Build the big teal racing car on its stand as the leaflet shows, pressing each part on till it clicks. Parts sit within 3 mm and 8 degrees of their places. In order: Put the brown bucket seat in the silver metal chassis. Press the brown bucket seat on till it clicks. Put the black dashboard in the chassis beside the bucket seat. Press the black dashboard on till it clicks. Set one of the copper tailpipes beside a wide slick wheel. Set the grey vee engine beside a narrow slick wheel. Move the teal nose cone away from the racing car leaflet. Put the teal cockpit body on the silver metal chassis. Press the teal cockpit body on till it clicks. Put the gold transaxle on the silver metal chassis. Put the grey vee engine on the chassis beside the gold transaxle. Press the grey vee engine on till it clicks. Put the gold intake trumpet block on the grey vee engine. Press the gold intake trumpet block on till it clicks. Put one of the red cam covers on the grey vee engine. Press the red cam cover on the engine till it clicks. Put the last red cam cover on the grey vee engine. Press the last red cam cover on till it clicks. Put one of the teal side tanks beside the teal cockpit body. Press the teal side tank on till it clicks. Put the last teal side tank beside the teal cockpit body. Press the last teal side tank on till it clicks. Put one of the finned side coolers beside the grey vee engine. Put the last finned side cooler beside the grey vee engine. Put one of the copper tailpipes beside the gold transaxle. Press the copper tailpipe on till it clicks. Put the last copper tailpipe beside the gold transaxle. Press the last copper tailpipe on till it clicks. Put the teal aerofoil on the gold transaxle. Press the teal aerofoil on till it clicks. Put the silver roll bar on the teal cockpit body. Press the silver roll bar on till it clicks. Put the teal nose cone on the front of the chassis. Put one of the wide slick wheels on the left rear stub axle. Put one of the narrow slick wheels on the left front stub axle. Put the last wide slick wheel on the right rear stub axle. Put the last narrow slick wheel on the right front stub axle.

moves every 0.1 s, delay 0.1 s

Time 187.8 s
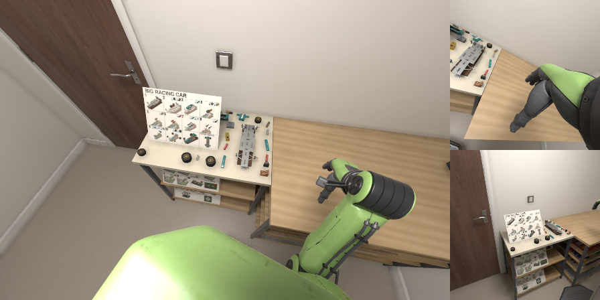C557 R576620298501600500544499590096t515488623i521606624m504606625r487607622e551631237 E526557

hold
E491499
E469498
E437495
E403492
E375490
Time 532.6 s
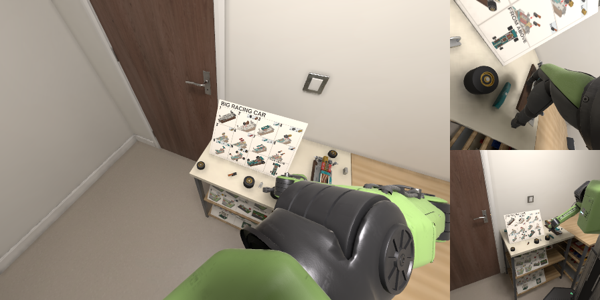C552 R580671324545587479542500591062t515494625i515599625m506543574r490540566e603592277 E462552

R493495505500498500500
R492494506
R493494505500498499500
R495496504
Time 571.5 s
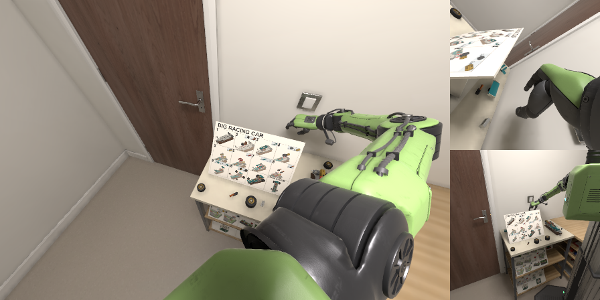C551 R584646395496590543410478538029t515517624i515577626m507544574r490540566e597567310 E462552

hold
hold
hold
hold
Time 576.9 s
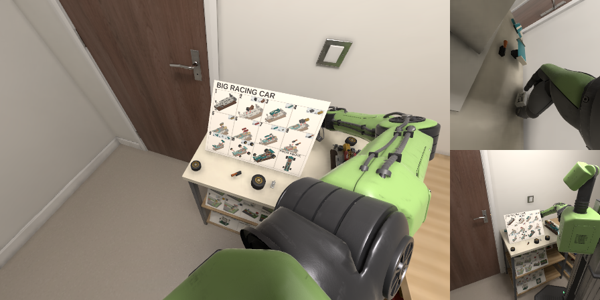C552 R589645405517586549421482558029t515517624i515577626m507544574r490540566e597568309 E462552

R500501500501501500500
R501501501502501499500
hold
hold
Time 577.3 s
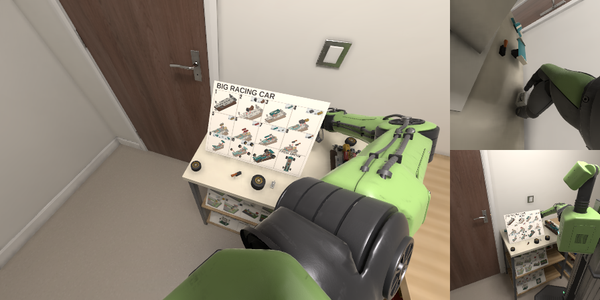C552 R590646405518585550421482559029t515517624i515577626m507544574r490540566e598569308 E462552

hold
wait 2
R499499500
hold
hold
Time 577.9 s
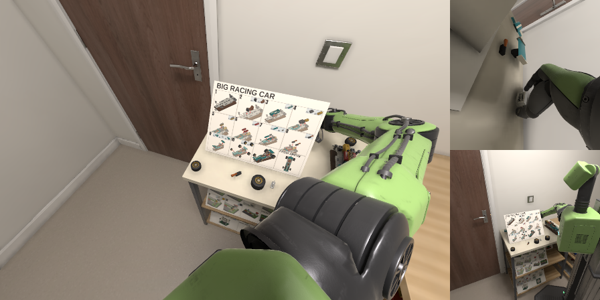C552 R589646406518585550421482559029t515517624i515577626m507544574r490540566e598569308 E462552

hold
Rt500506500i500493500
hold
Rt500506500i500493500
Rt500505500i500492500
Rt500504500i500493500
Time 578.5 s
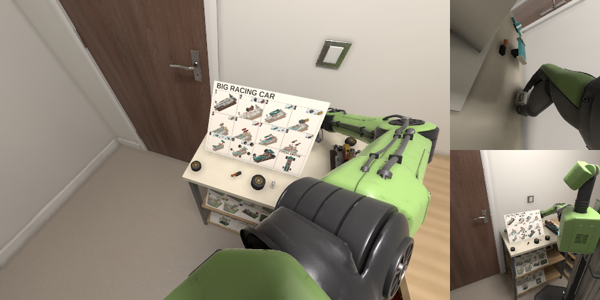C552 R589646406518585550421482559019t515523624i515570626m507544574r490540566e598569308 E462552

Rt500504500
Rt502515496i503483495m500500499r500500499
Rt504531489i506469487m500500497r500500497
Rt505542480i508459477
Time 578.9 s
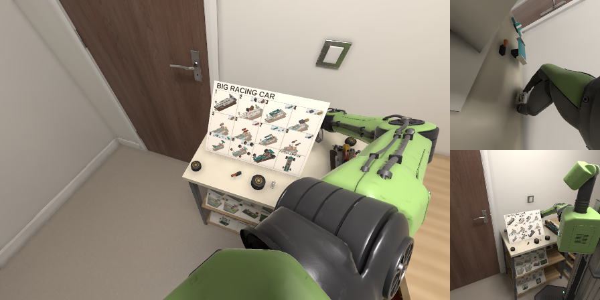C552 R589646406518585550421482559016t515524625i515566626m507544573r490540565e598569308 E462552

Ri508460479m500500497r500500497
Rt505543480i508460478m500500497r500500497
Rm500500497
Ri508459478m500500497r500500497
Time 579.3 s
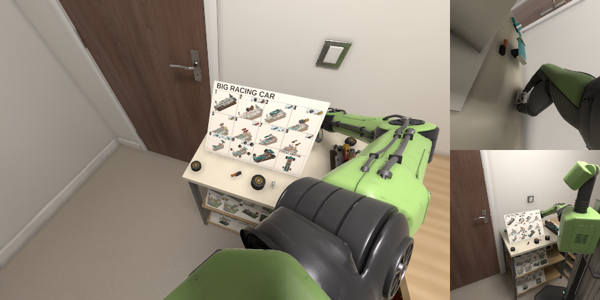C552 R589646406518585550421482559014t515526624i516566625m507544569r490540561e597569308 E462552

hold
Rm500500497r500501497
R500497500
R500491500m500500497r500501498e500492500
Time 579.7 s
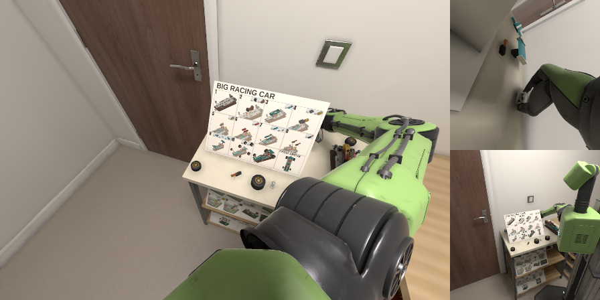C552 R589646406518585550421482559014t515526624i515566625m507544566r490541558e597569308 E462552

R500484500e500485500
R499481500m500501498r500501499e500482500
R499484499e500485500
hold
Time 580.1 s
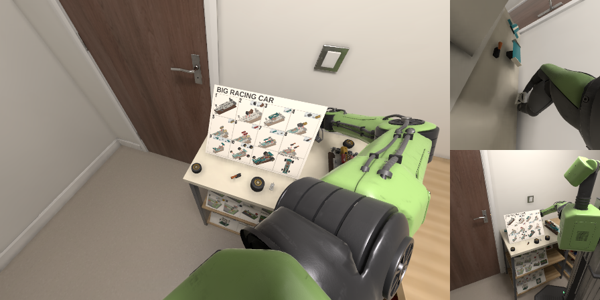C552 R589646406518584550421482559015t515526624i515566625m507544563r490542557e598568309 E462552

R500498500r499501499
hold
hold
hold
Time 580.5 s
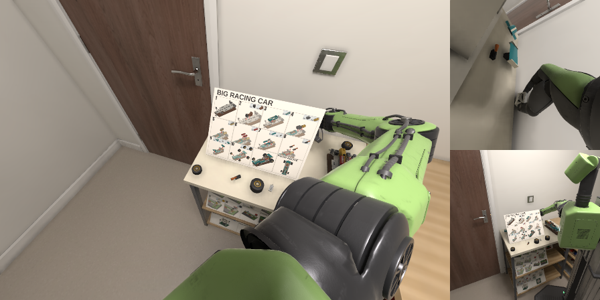C552 R589646406518585550421482559015t515526624i515566625m507545563r489543556e597569308 E462552

R497500496499497502500
R495502491499493504500
R493503486498489506500
R491502483498487507500
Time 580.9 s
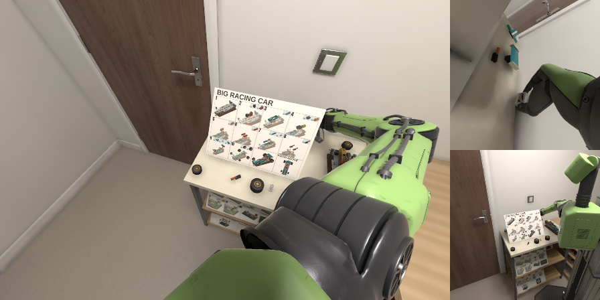C552 R588647403512586550418480554015t515526624i515566625m507545563r489543556e598570308 E462552

R492501482498488507500
R493500484498490506500
R495499487499492504500
R496499491499494503500
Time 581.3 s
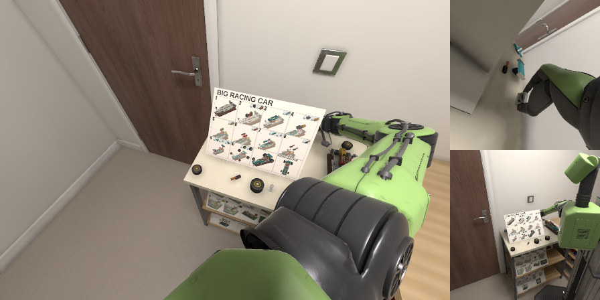C552 R584647397496587549413473540015t515526624i515566625m507545563r489543556e598571307 E462552

R498499494
hold
hold
hold
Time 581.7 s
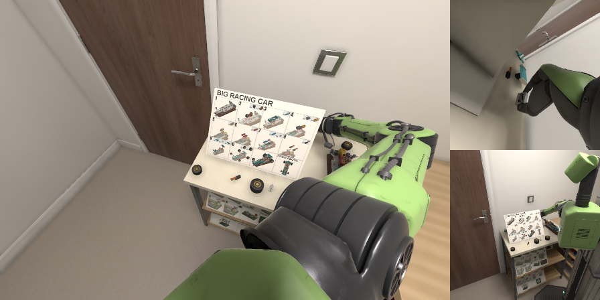C552 R583647395492587548412472537015t515526624i515566625m507545563r489543556e598572306 E462552

hold
R500496500
R500489500e500490501
R500480500e500482501
R499474500e500476501
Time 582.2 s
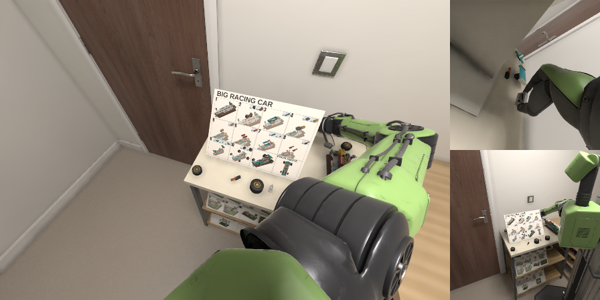C552 R583647395492588548412472537015t515526624i515566625m507545563r489543556e598570307 E462552

R499470499e500473502
R499470499e500473502
R500473499e500475501
R500475498e500477500
